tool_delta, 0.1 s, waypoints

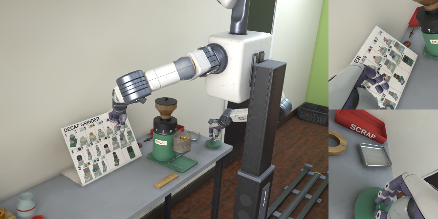R 329 920 1915, 0 100 -1, -40 1 92, 9, tips 15 34 124, 25 57 126, 6 60 125, -10 40 61, -21 40 55. L -185 669 1487, 0 100 0, 27 0 -96, 29, tips 15 -25 124, 24 -69 125, 6 -69 125, -10 -40 66, -22 -39 60. Base. Camera 961, 1 36 93, 100 -3 0

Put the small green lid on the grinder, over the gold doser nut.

R526489460500500489491t502514496i498492497m500494497r500500499l500500499 L500500500500500501501t500500500i500499500m500500500r500500500l500500500 B500500500
